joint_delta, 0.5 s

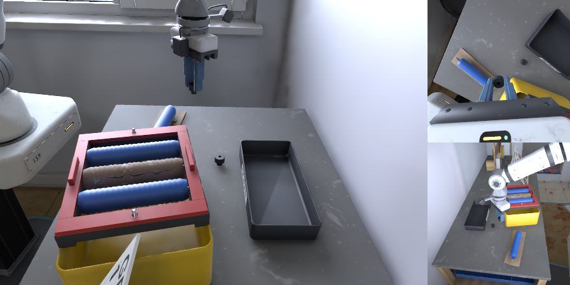R joints -7 20 99 0 62 -42, 569 65 177, -1 0 -100, 76 -65 -1, 23. Torso joints 452. Camera 713 -589 482, -11 81 -58, 99 16 3

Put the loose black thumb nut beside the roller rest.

R491597562500341786478
